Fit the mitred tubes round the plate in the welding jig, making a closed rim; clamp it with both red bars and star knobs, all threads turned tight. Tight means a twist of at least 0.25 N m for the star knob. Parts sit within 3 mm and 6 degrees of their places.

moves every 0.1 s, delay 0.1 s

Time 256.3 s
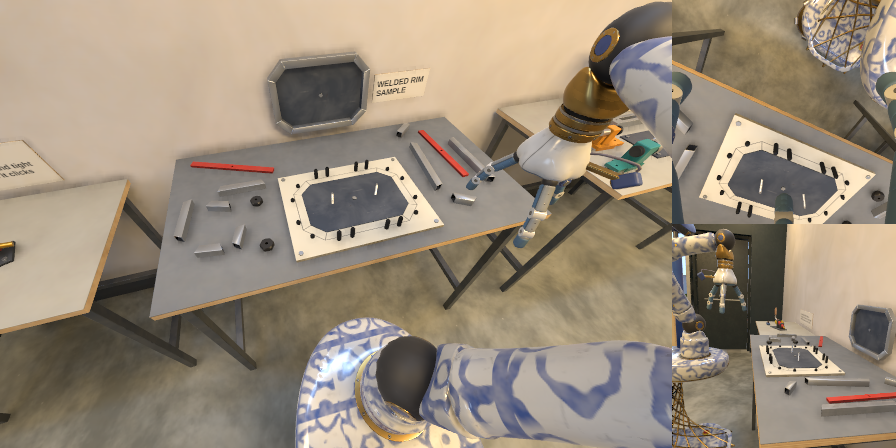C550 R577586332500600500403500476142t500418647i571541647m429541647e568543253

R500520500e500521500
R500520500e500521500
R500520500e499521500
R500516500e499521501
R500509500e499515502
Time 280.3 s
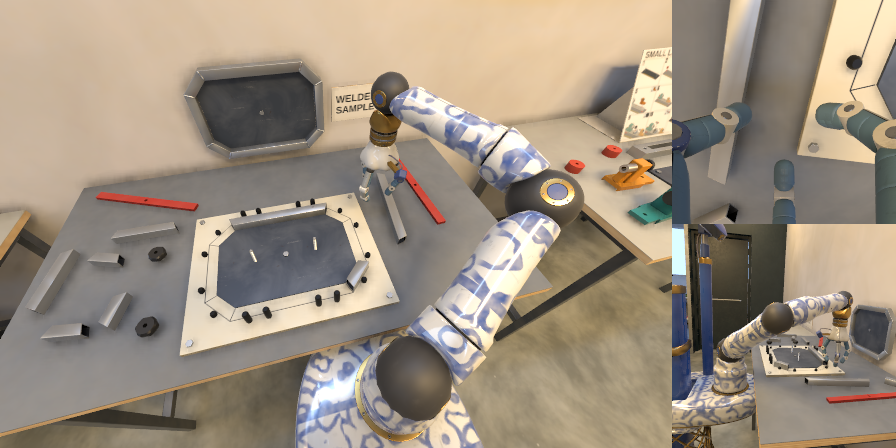C550 R523620379499600498400499506056t500464647i531518646m469518646e577573320

R520517503501488499500e509501491
R508513501
R502508500
R500503500
R500500500500500500500
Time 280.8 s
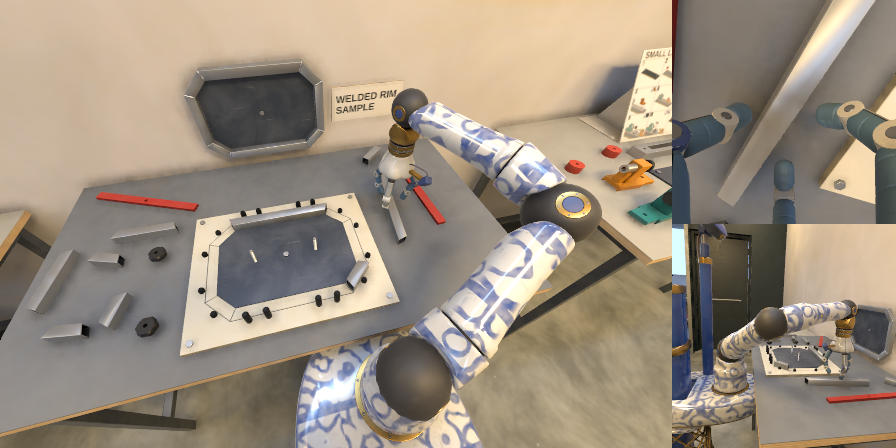C550 R533627380500600499401500488056t500464647i531518646m469518646e582575317

hold
R500501500t500503500i498499500m502499500
R499507501t500508500i493496500m507496500
R498513502t500512500i490494500m510494500
R499517502t500512500i490494500m510494500
R500517501501500500500t500511500i490494500m510494500
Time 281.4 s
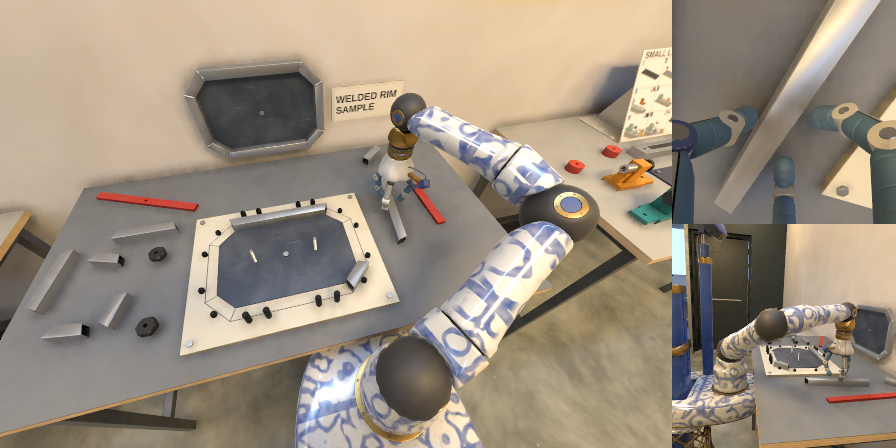C550 R533630381500600499401500488047t500469647i527516646m473516647e582576317

R500510500t500502499i497498499m503498499
Rt500505497i496496497m505496497
R500501500t500507496i496495496m505494496
Rt500512496i493493496m507493496
Ri493493497m507492497
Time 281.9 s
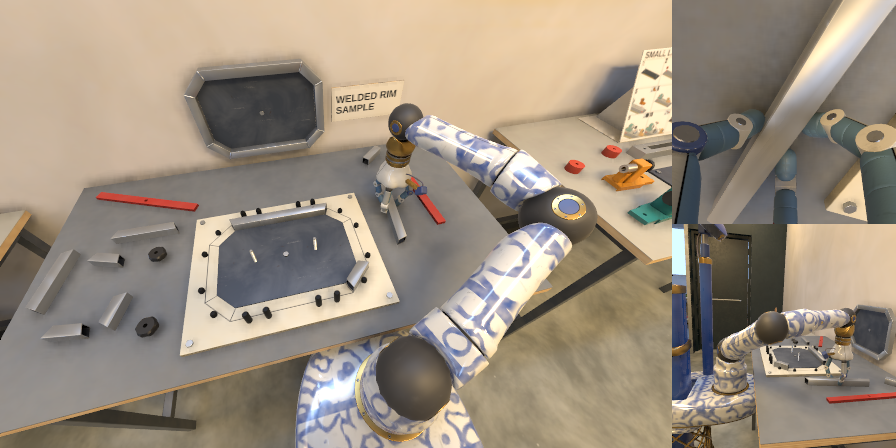C550 R533635381500600500401500488030t500475646i518512645m482512645e583578317

Rm506492497
Ri495492497
R500499500
R500494500
R500486500i497492498m504491497
R499473498500499500500
R496461495500497500500e493486497
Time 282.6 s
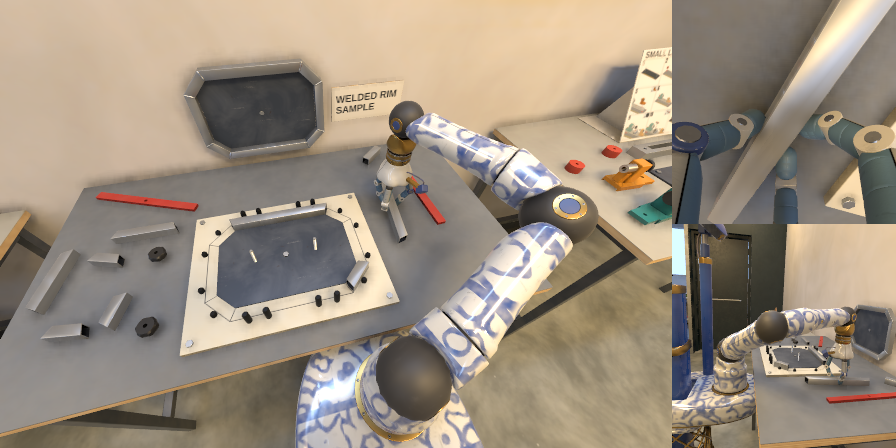C550 R533633381500600500401500488027t500475647i516511645m484511645e583577317

R487456485500490500500i493494496m507494496e493485495
R478460474500483500500
R471470465500478500500
R467481461500475500500
R466489459500473500500i496494498m504493498e498491493
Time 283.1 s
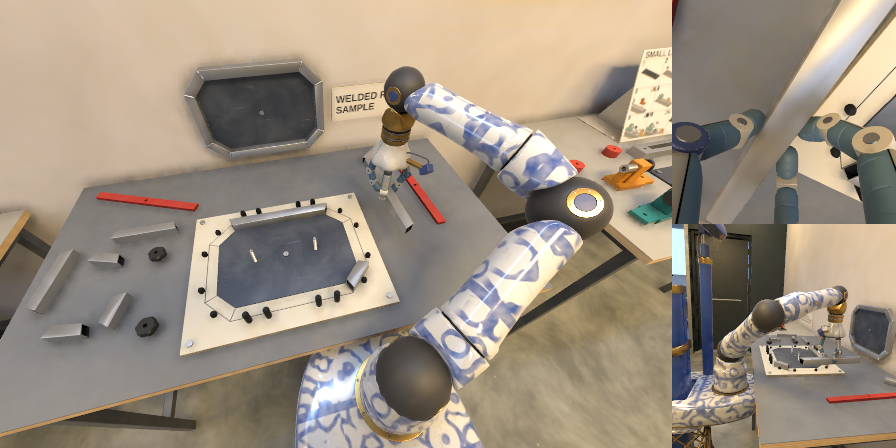C550 R525613371500600501406500467025t500475647i514511644m486511645e580569314

R465494458500472500500e496488492
R465497457500472500500
R465499458499473500500i497493497
R465499457499473501500
R465499457500472501500e490501513
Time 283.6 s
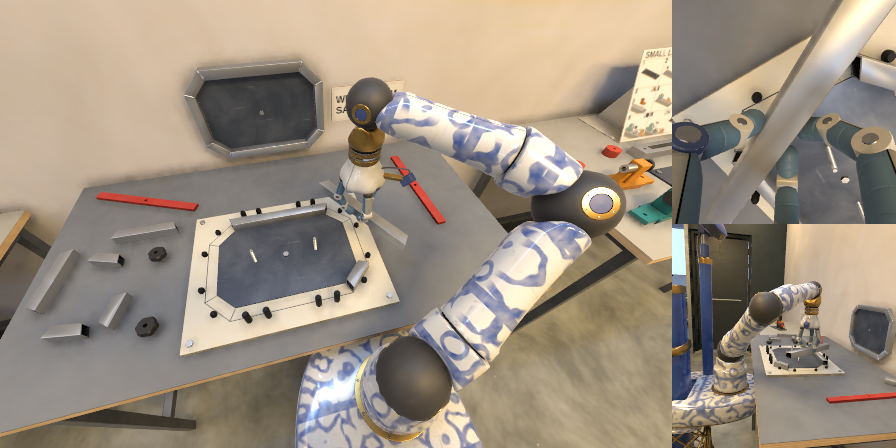C550 R508611352500600502429502429025t500475647i514512645m486511645e577564312

R465500458500472500500i498492498m503492497e485501517
R465500458500473500500i496494498m505494497e480498518
R464500457500473500500e476496517
R465501457499473500500e472494517
R465504458499473500500e468494517
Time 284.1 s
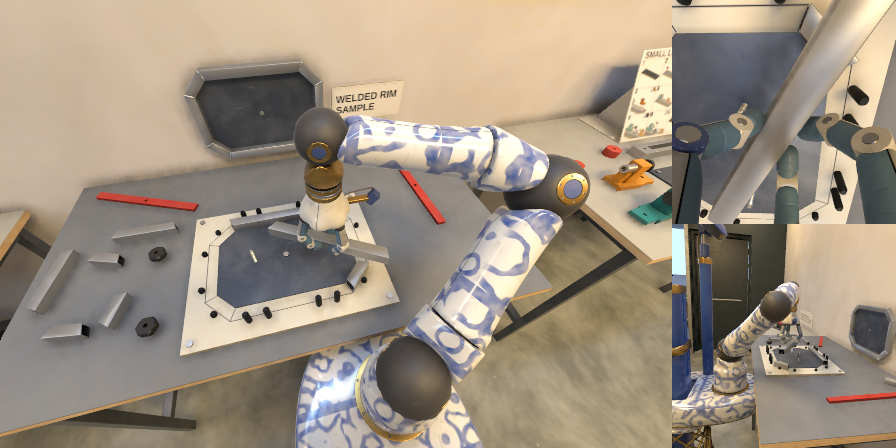C550 R488611327500600503477503403025t500475647i514511645m486512645e568563319

R466506459500473500500e465493517
R470511464500476500500
R476514471500481500500
R486515482499489501500i495494497m503493497
R494513493499495501500
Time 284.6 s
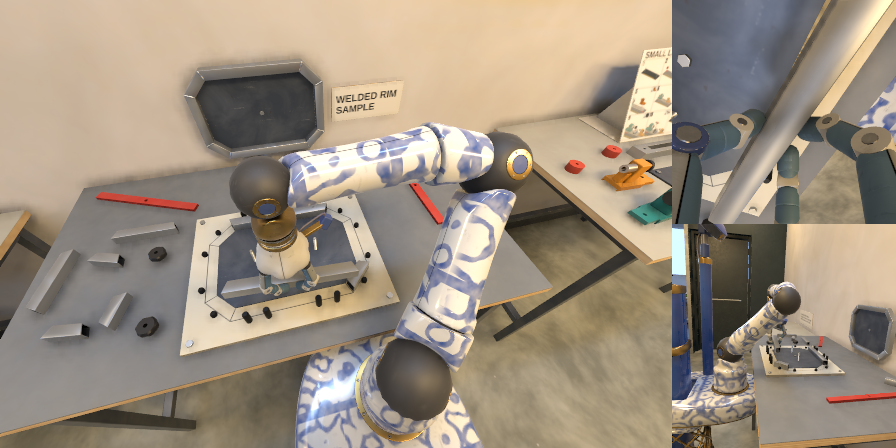C550 R473616307500600504521504402025t500475647i514511645m487512645e551559326

R499508499
hold
hold
hold
hold
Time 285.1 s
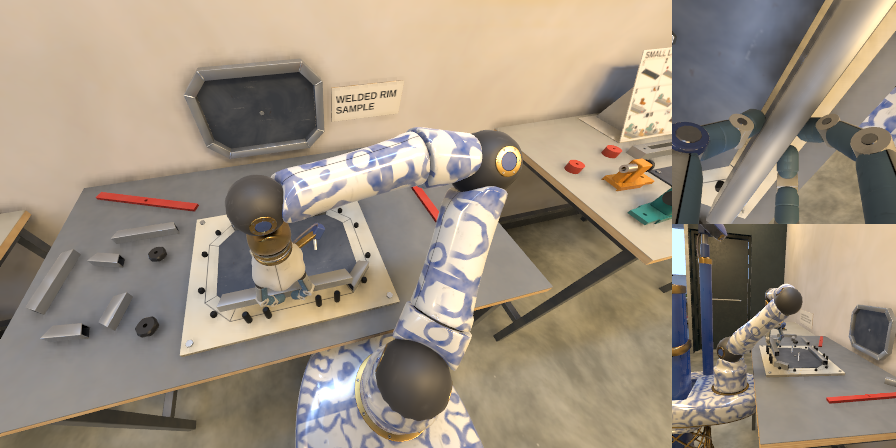C550 R471620306499600503525503403024t500475647i514512645m486511645e550559327

R500501499
R500503499
R501503499501500499500
R501503499
R500504499e498502503
R500505500
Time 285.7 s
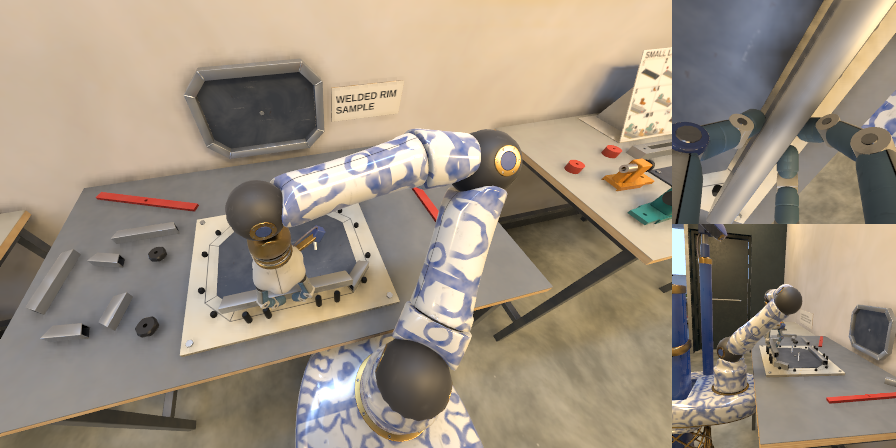C550 R471621305500600504525504403024t500475647i514512645m486511645e549559327

R500504500
R501504500
R500504500
R500504500
R500504499
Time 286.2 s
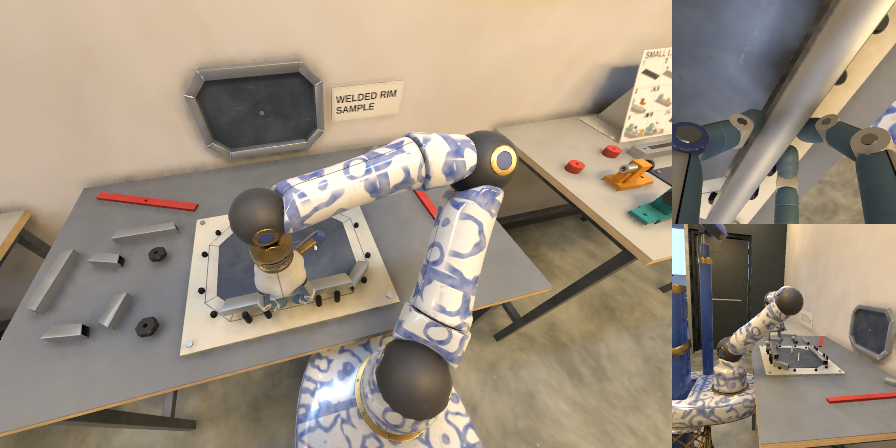C550 R471624305500600504525504403024t500475647i513511645m487511645e549560328

R501504500i497493497
R501505500
R501505500
R501504500
R501503500
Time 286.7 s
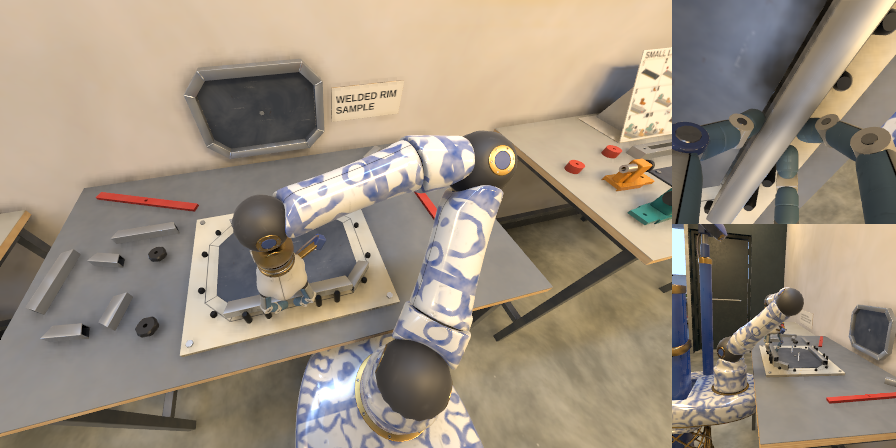C550 R471627305500600504525504403024t500475647i513511644m487511645e549560328

R501504500
R501504500
R501504500
R500504500
R500504500
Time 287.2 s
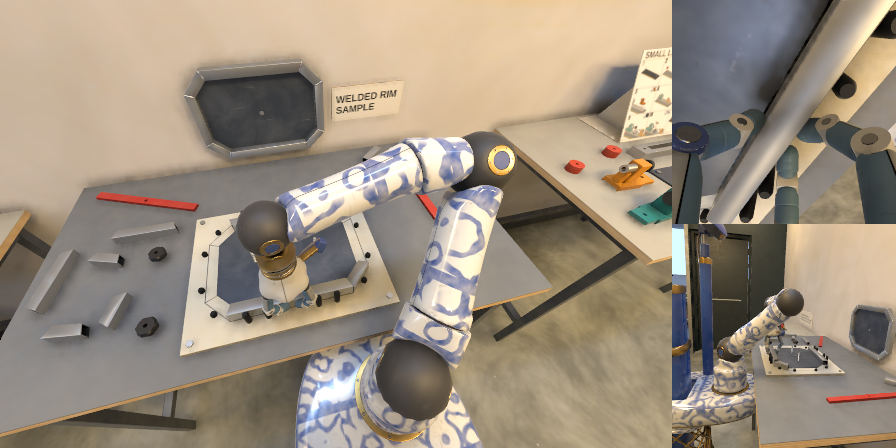C550 R472630306500600504525504403024t500475647i513511644m487511644e549561329

R500504500
Ri497494497m504494497
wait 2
Rt500506498i498497499m502497499
Rt500499500i500500501m500500501
Ri501500500m499500500
R500498500t500498500i502500500m498500500
R500493500t500498500i502501500m497501500e501502501
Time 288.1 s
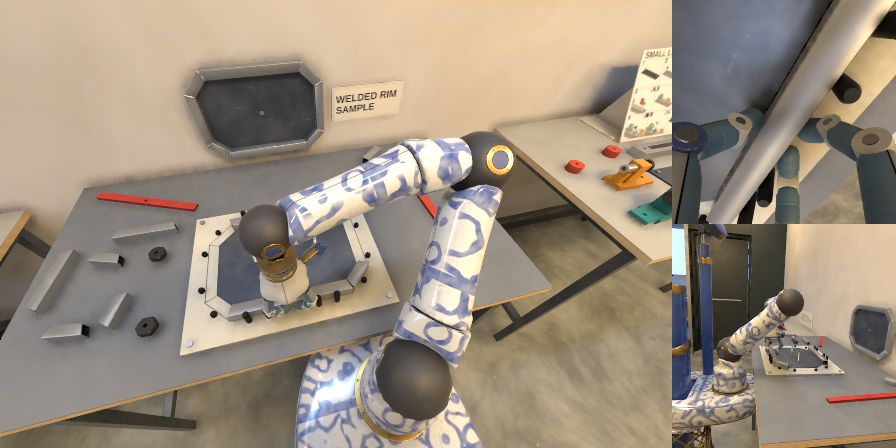C550 R472632306500600504525504403026t500474648i514512645m487512645e549561329

R500484500t500498500i503501500m497501500e501501500
R497468503499501500500t500493499i510504501m489504501e500496496
R492457508499503500500t500492499i514505501m486505501e497491493
R482466520499508500500i513504501e487490495
R473483529498512499500i508503501m492503501e479491499
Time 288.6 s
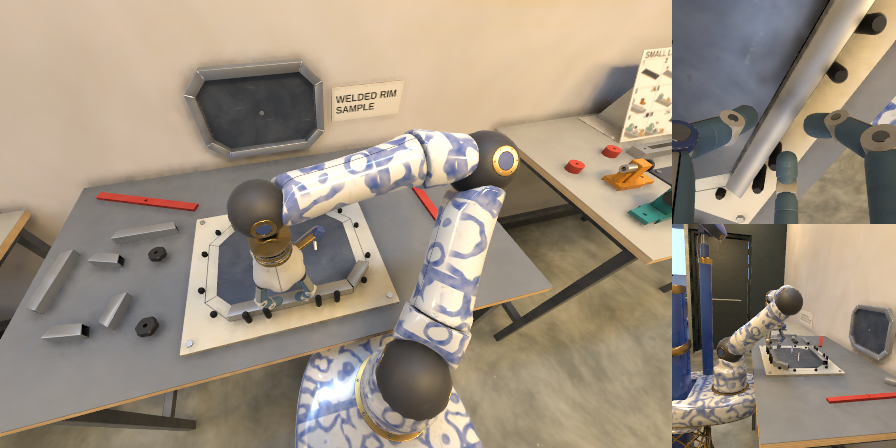C550 R471622306499600503524503403038t500469647i520515645m480514645e549559327

R476498525498510499500i504501501m496501501e480495502
R486506514499506500500
R494506506
hold
hold
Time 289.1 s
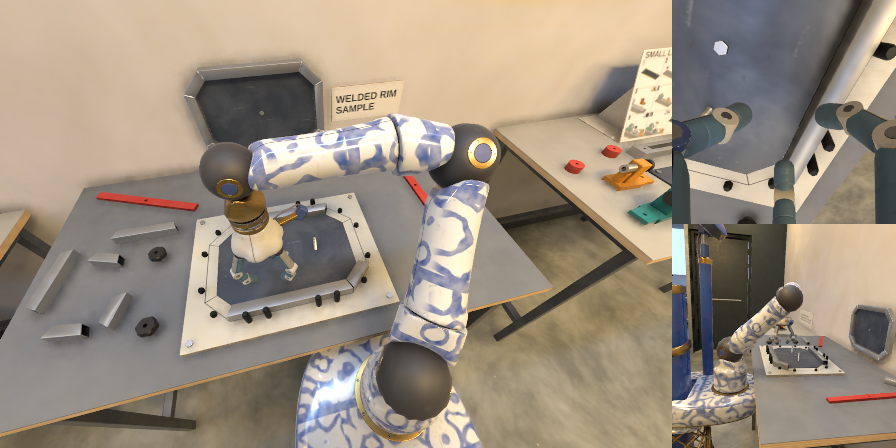C550 R461617317501600500509500400056t500464647i530518646m469518647e541557328

hold
B500502500
B500506500
B500512500
B499518500
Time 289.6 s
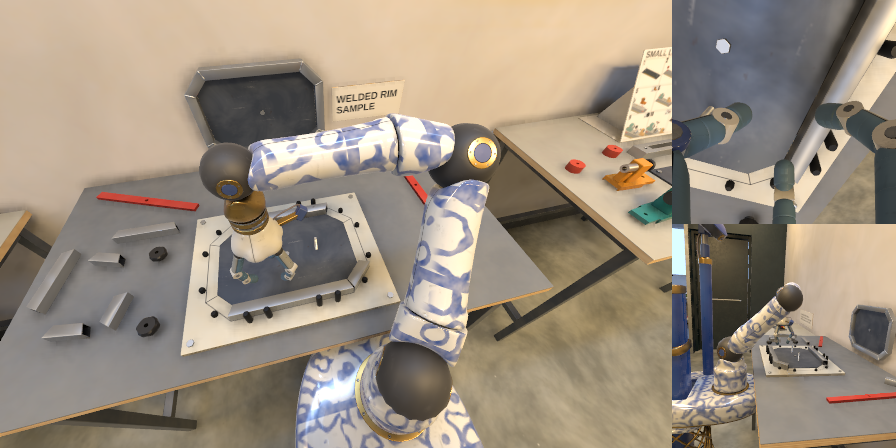C550 R461617317500600500509500400056t500464647i531518646m469518647e541557328

B499525500
B499531500
B500536500
B500541500
B499545500
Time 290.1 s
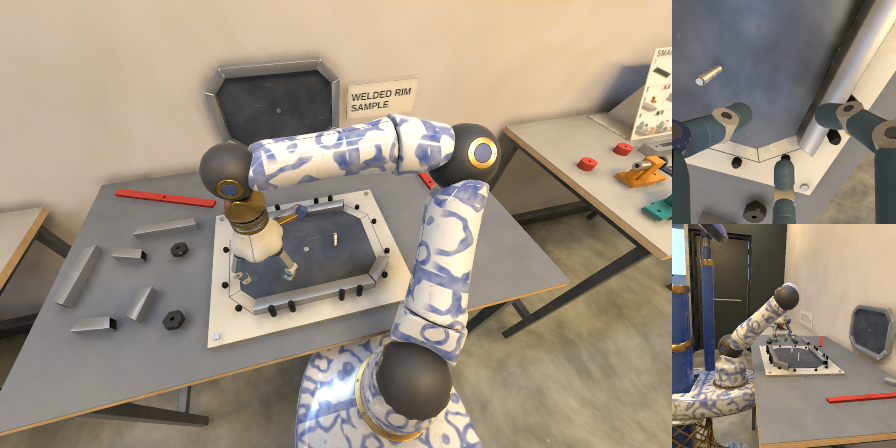C550 R461617317500600500509500400056t500464647i531518646m469518647e541557328

B499549500
B499552500
B499555500
B499557500
B499557500
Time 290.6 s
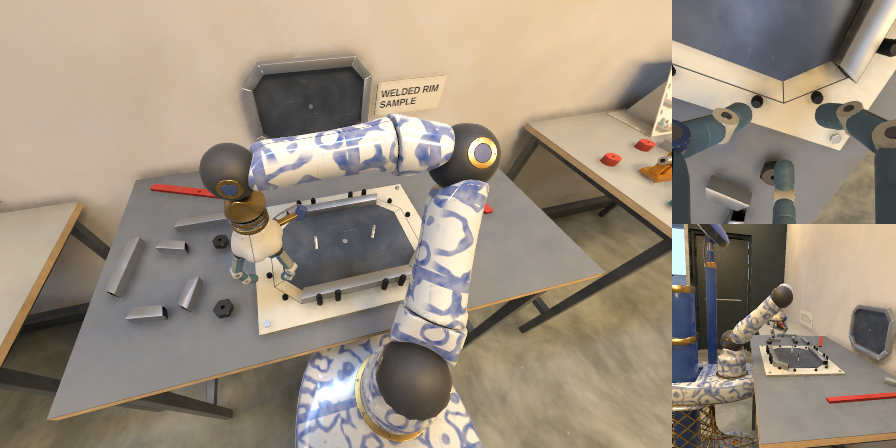C550 R461617317500600500509500400056t500464647i531518646m469518647e541557328

B499557500
B498557500
B498555500
B499553500
B500550500
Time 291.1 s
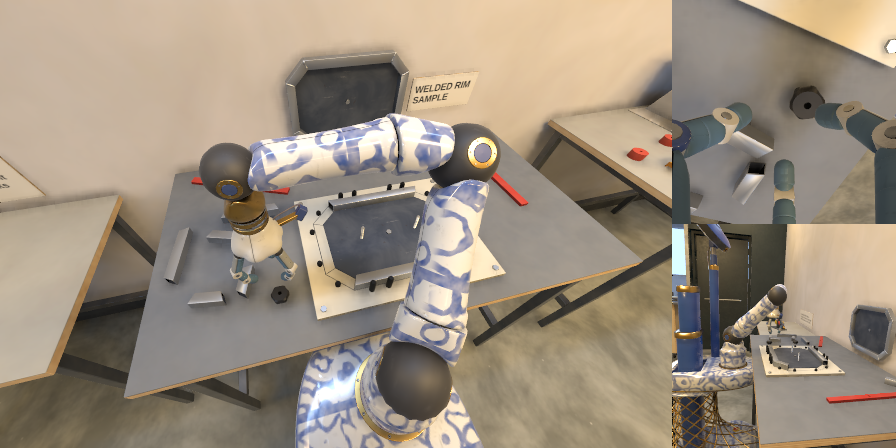C550 R461617317500600500509500400056t500464647i531518646m469518647e541557328

B499547500
B499543500
B499538500
B500533500
R501500500 B499527500
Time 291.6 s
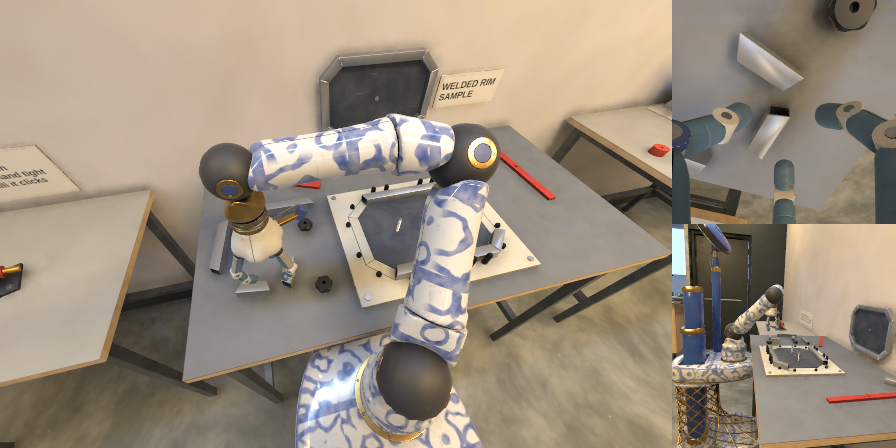C550 R461617317501600500509500400056t500464647i531518646m469518647e540557328

B499521500
B500515500
B500509500
hold
hold
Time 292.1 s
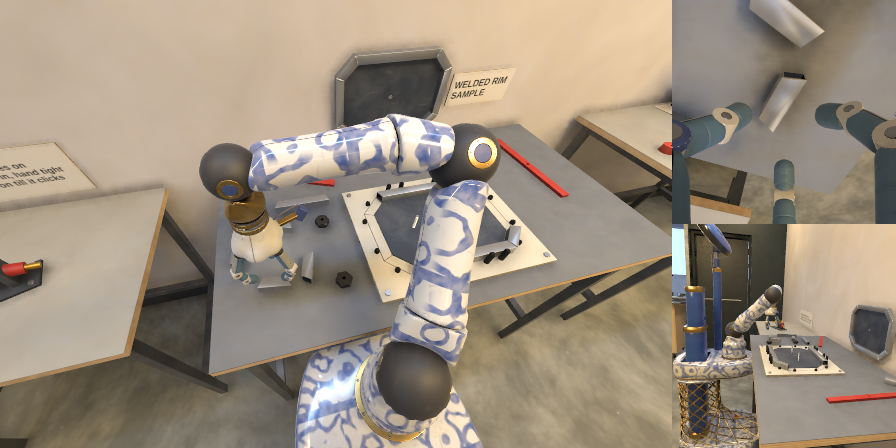C550 R461617317501600500509500400056t500464647i531518646m469518647e541557328

hold
hold
hold
R500504500
R499509500
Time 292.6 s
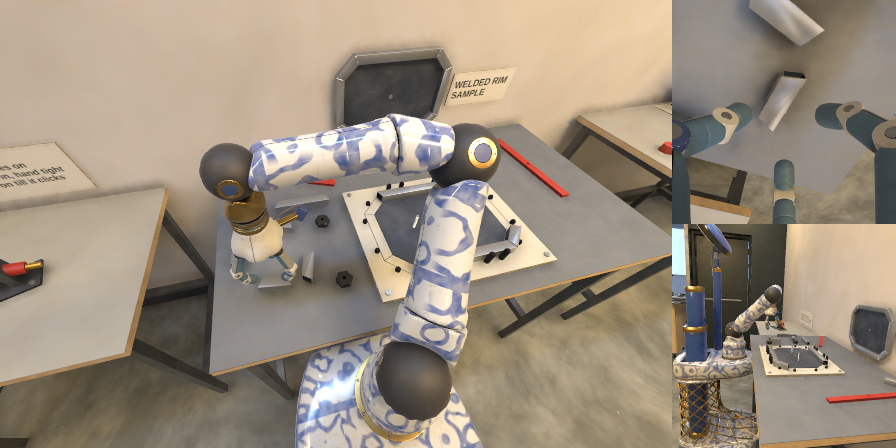C550 R461617317500600500509500400056t500464647i531518646m469518647e541557328

R498516499
R498521499
R498518499
R499512500
R500506500
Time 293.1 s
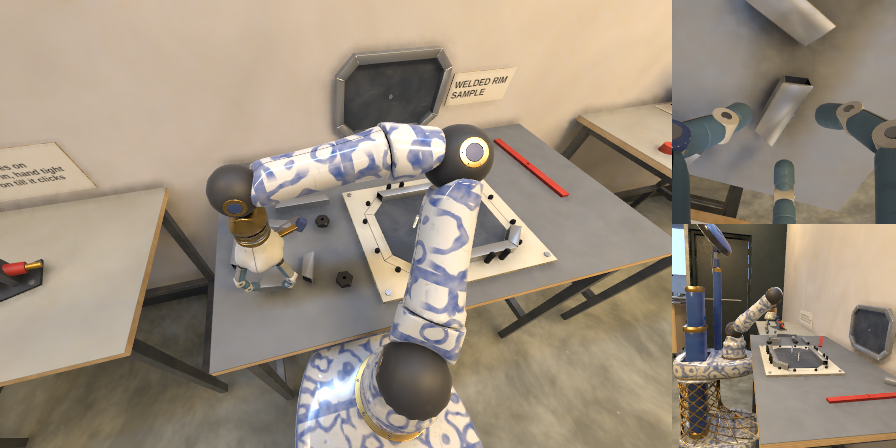C550 R460625316501600500510500400056t500464647i531518646m469518647e540558329

hold
hold
hold
R500507499t500506500i496497500m505497500
R501515499500499501500t500511500i491494500m510494500e500506505
R501519500t500512500i490494500m511494500e500507506
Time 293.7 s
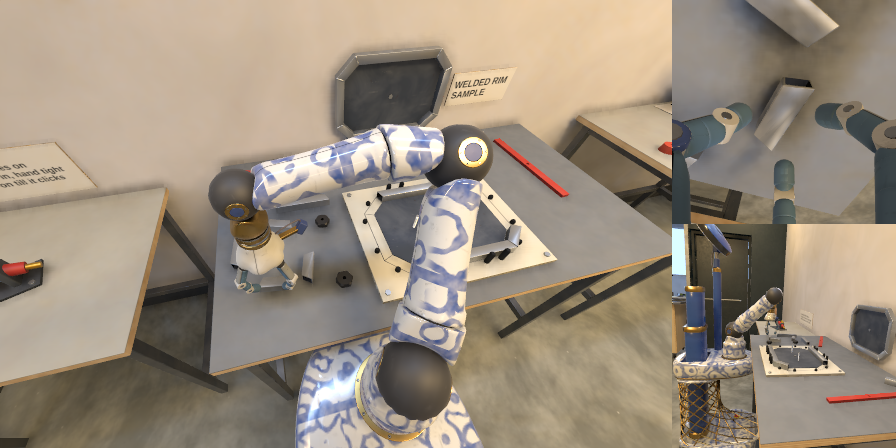C550 R460628316500600500509500400054t500465647i530517646m470518647e540558330

R501518500t500512500i490494500m511494500e498505505
R500511499t500502499i498499499m503498499e498503503
Rt500505498i496497498m504496498
R500501500t500508496i494495496m506494496
Rm505494497
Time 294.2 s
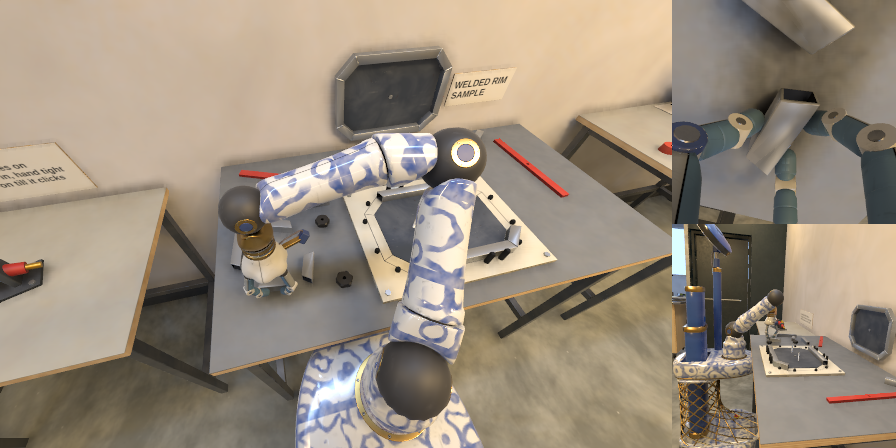C550 R460635316500600500510500401032t500475647i520513646m481513646e540561332

Rt500509497i494494498m506493497
Rt500509497i496494498
hold
R500499500i497493498m504493498
R500494500
R500486500
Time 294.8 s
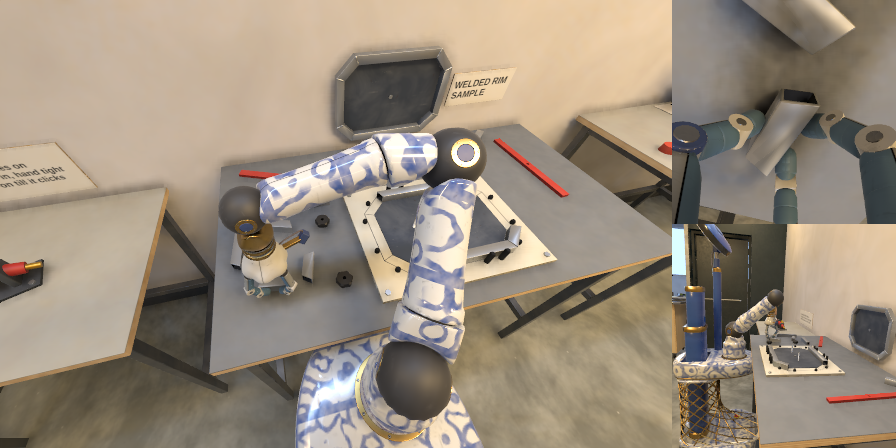C550 R460635316500600500510500401029t500475647i518512645m483512646e540561332

R503472501500501500500t500509497i494496498m506495497
R509462502500503500500e512492489
R526462504500507499500e528496487
R543469507500511499500e543501484
R555479509501513499500i498494498m503494498e553507481
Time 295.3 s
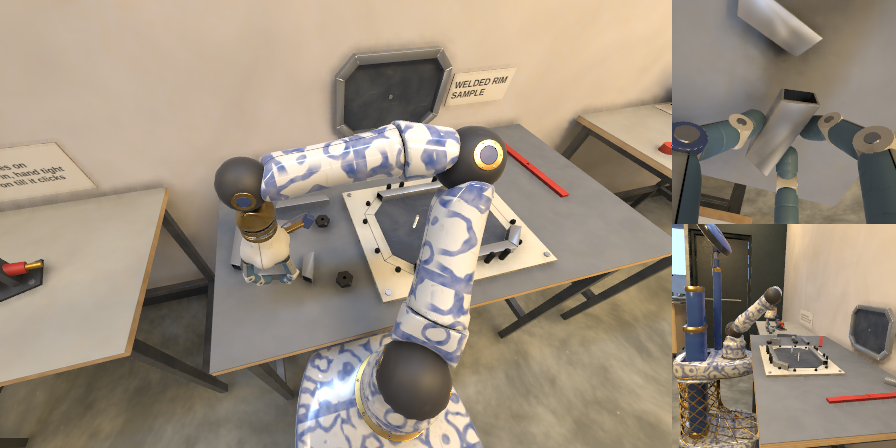C550 R465620317500600500505500400026t500475647i515512645m485512645e547558327

R559488509501514499500e556513479
R561494510500515499500e556517475
R561497510500516499500i497495498m504495498e553520472
R561500510500516499500e550522468
R561502510501515498500e546514454
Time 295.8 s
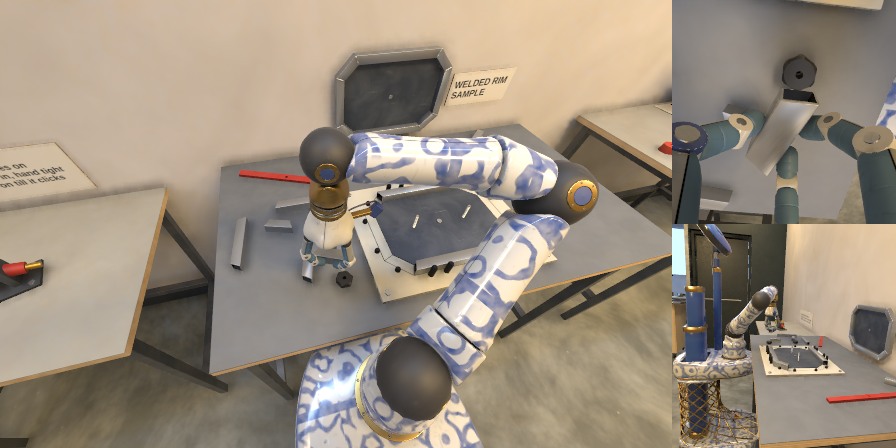C550 R492614322499600502482502402026t500475647i515512645m485512645e575566315

R561504510501515498500e539504439
R559506509501515499500e533506439
R552511508501513499500e524506446
R542516507500510499500e516506458
R526517504500507499500e509506476
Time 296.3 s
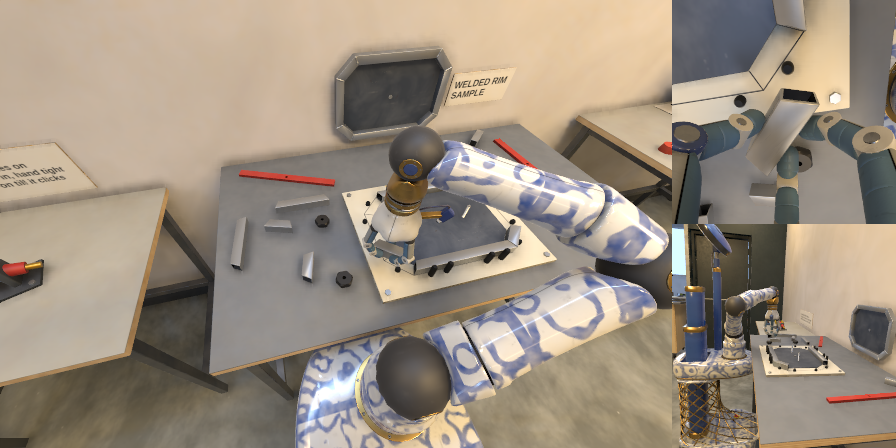C550 R525617327500600503455503411026t500475647i515512645m486512645e595572288

R512514502e505506491
R502508500
R500503500m503494498
hold
hold
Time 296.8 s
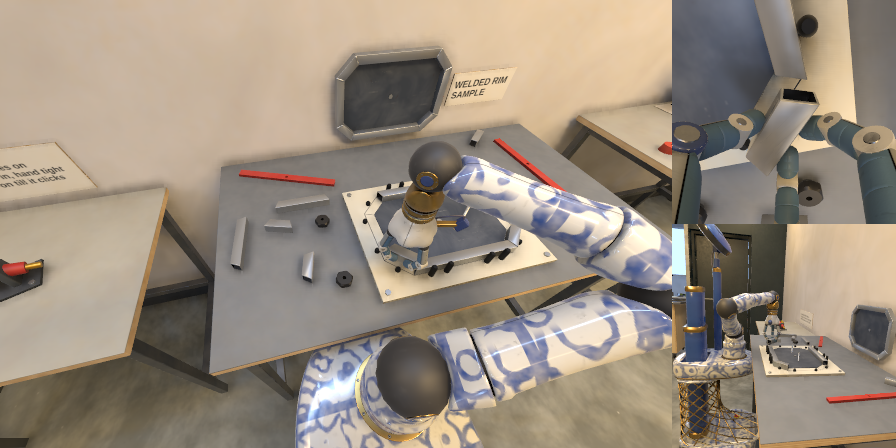C550 R533623328501600503449503414026t500475647i515512645m486512645e598574282

hold
R500501501
R499503501500500499500
R499504501
R499505501
R500505500499500500500
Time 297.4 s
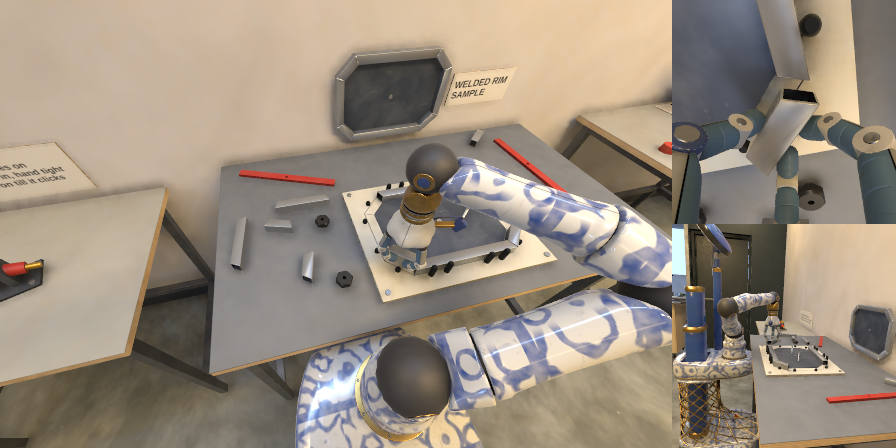C550 R532624329502600503449504414026t500475647i515512645m486512645e598574282

R500505500
R501505501
R501504501
R502504501
R502504501
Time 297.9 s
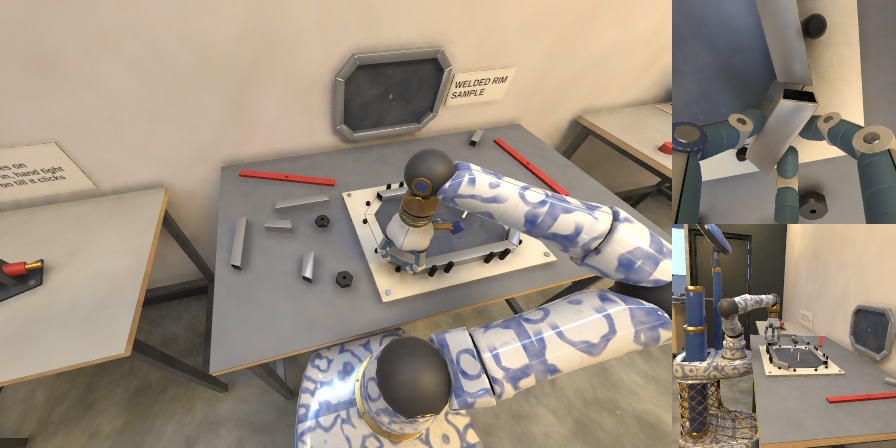C550 R532627329502600502449503414026t500475647i515512645m486512645e598575283

R502504501
R502504501
R502504501
R501505501
R500505500
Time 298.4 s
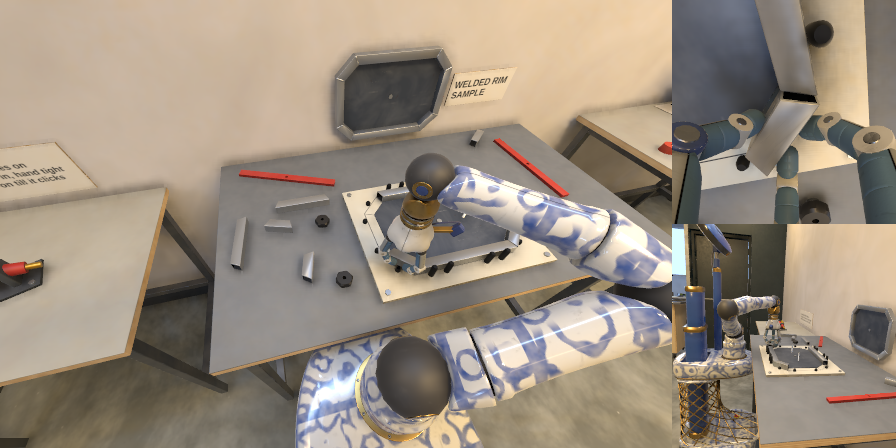C550 R534629330502600502449503414026t500475647i515512645m486512645e599576283

R500505500i496496498m502493498
R500505500
R500504500
R500502500
hold
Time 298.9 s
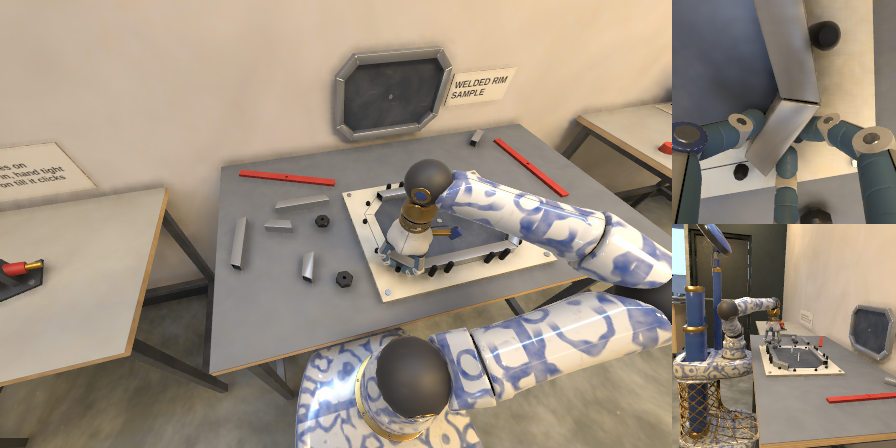C550 R534632330502600502449503414026t500475647i515512645m485511645e599576283

Ri498495498m503494497
hold
Rt500507498i499496499m502496499
Rt500502499i500499500m501499500
R500500500t500499500i501500500m500500501
Rt500499500i501501500m499500500e501503502
R500499500t500498500i502501500m498501500
R500494501t500498500i503501500m497501500
R498486501t500495500i507503501m492503501
R492476503500499500500t500490500i513505502m487505501
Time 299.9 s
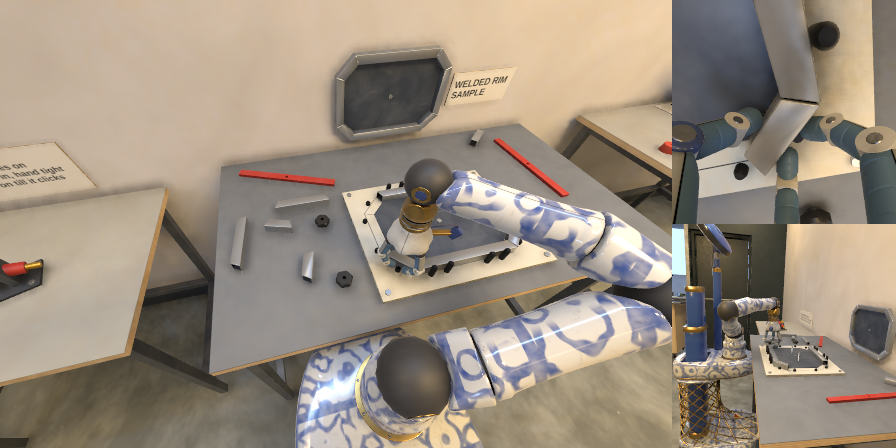C550 R534632330502600502449503414030t500472647i516513645m484513645e599577283

R482469507500497500500t500493500m488505501
R464474514500494500500i509503501e476477534
R448484520499491500500m495502500e467476548
R440492524499490501500i503500500e459477551
R440496524500490501500e456481547
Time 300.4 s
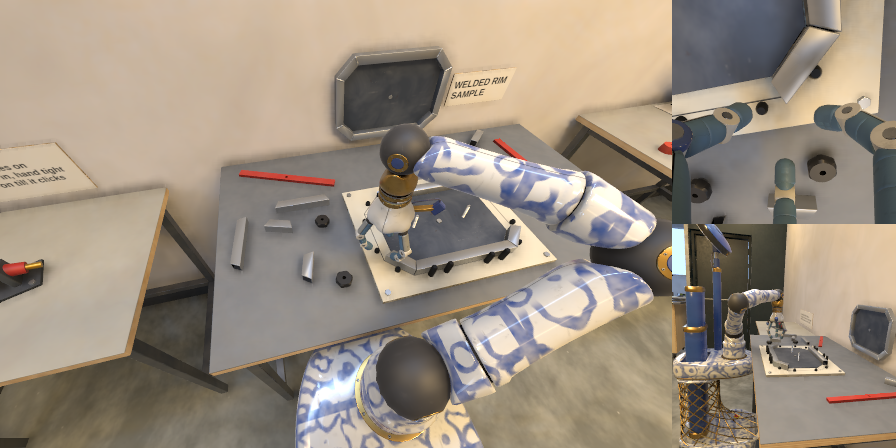C550 R519619335502600502457503410054t500464647i529518647m470518646e589566296

R440498523500490501500m499500500e454485545
R440500524500489501500e451490542
R439501524500489501500e449494539
R440502524500490502500e448500536
R439504524500490502500e447505535
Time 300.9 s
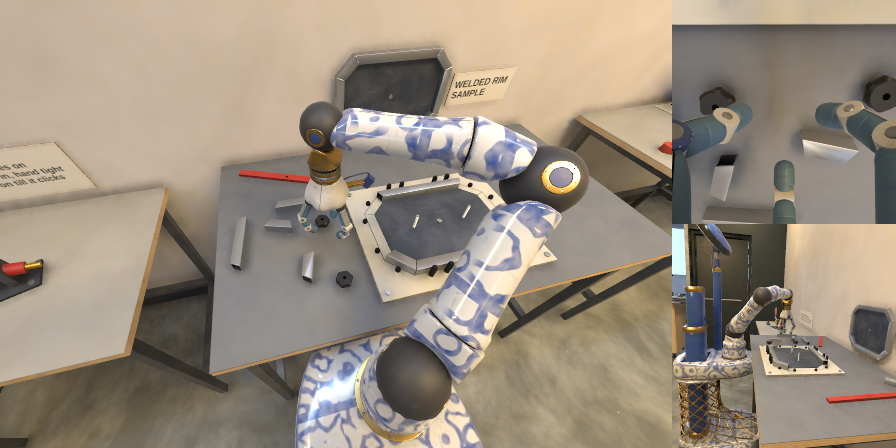C550 R488618348502600500475501403056t500464647i531518647m469518646e563559319

R442507523501490501500e448509532
R448513520501491501500
R458518517501492501500
R475518511
R489516505501498501500
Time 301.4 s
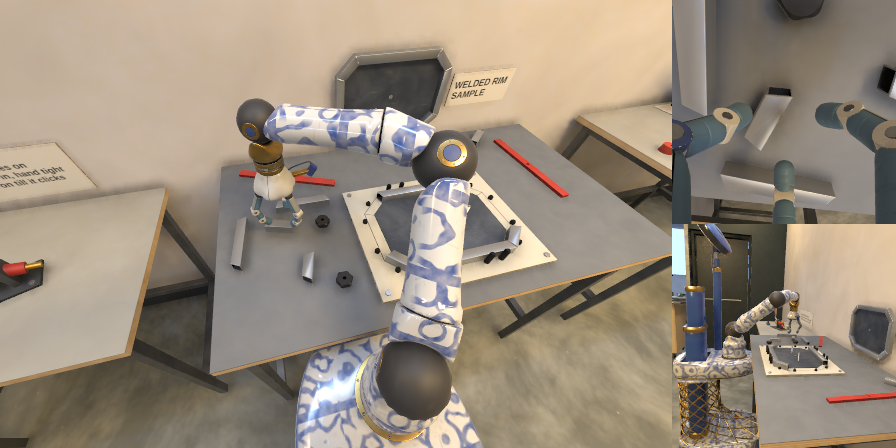C550 R461622358501600499490499401056t500464647i531518647m469518646e537564335

R497510502
hold
hold
hold
R500507499500500501500t500507499i495497500m504497500
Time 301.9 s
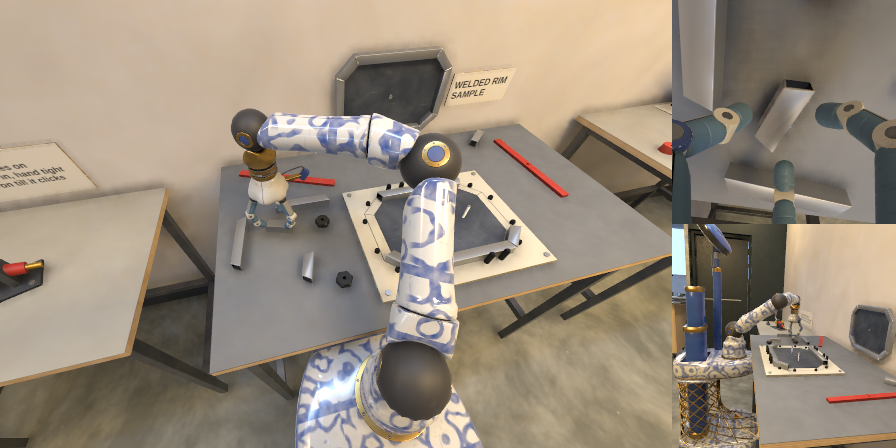C550 R456627360500600500493500400056t500464647i531518647m469518646e534566337

R500515498t500512499i490495500m509494500
R500518498t500513500i490494500m510494500
R500517499t500512500i490494500m510494500
R500511500t500504500i496497500m509495500
Rt500499499i501500500m504497500
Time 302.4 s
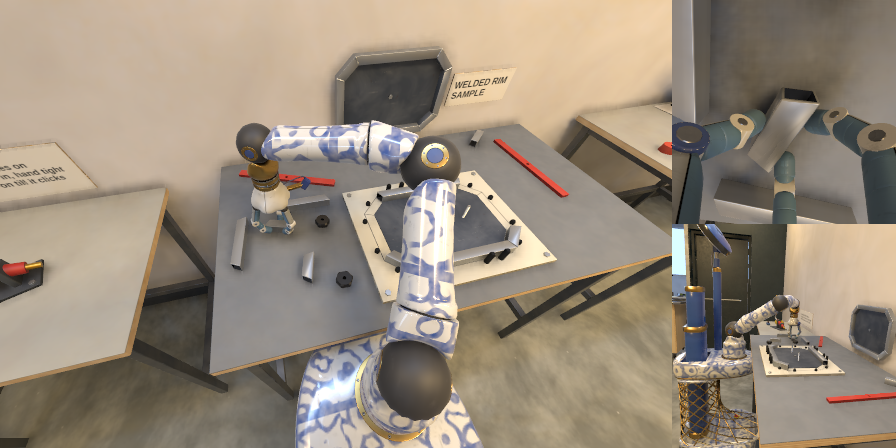C550 R456634359499600500493500400035t500476647i521513647m478513647e535568338

Rm505496500
Rt500507498i495496498m503496498
Rt500512497i490493496m506495496
Rt500513496i489492495m507494495
Ri492492496m507493496
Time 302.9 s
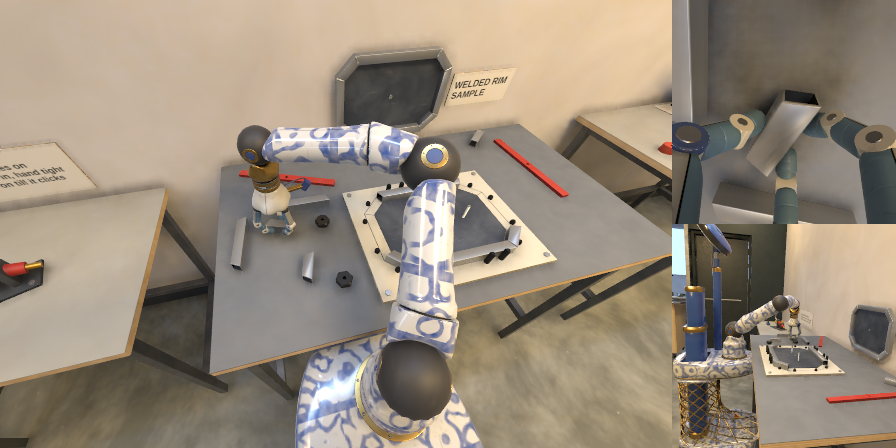C550 R456635359499600500493500400028t500476647i517513646m483513646e535569339

R500499500t500510496i495492497
R500493500i497492498m504492497
R501485500
R503473500500502500500t500511496i494493497m506493497
R507464502499507500500
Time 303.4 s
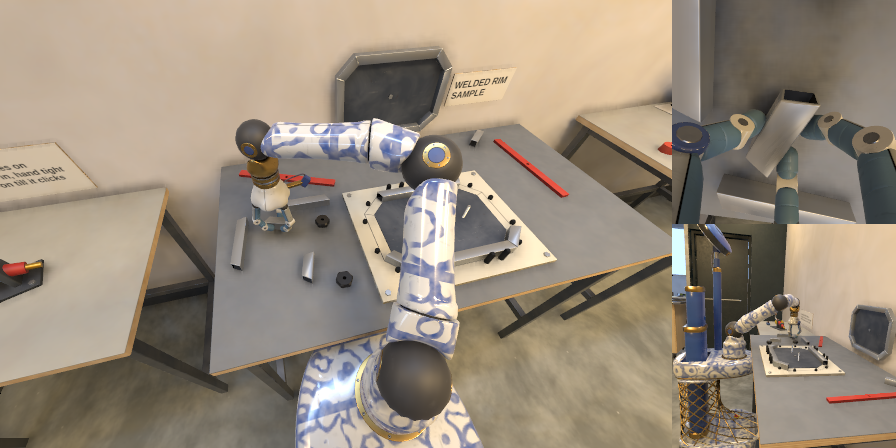C550 R456631359499600500493500400027t500476647i516512646m485512645e535568338

R519463506499518500500
R530471510500527500500
R536480511500533499500
R537487512499535499500
R538492513499535499500
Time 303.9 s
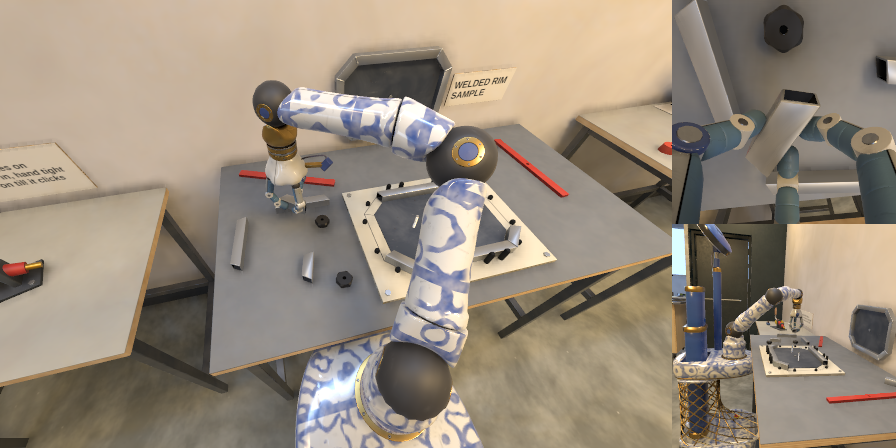C550 R469616364500600500452499412025t500476647i515512645m486512645e542559330

R538496513500534499500
R538498512500535498500
R539498512500535498500
R538499512500535499500
R538500512500535499500
